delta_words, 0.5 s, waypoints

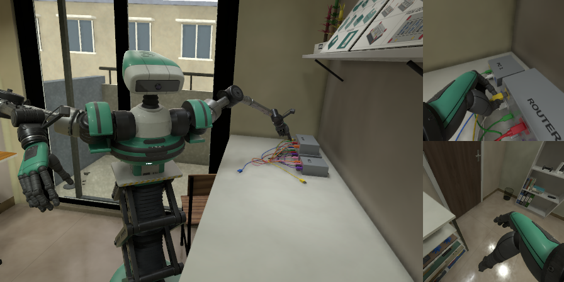R -365 353 655, 46 88 7, 14 1 -99, 96, tips 15 -12 123, 21 106 124, 4 106 125, -13 107 122, -28 104 102. L 519 472 1700, 52 85 -10, -19 0 -98, 2, tips 17 -35 124, 16 -59 125, 7 -45 63, -10 -43 56, -22 -42 51. Base. Camera 568, 2 29 96, 100 -5 0

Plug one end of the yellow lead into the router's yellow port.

R right 1 tipaway 0 L right 4 near 2 tipaway 2 close 2t502486495i501514495r500500500l501501501 B500500499
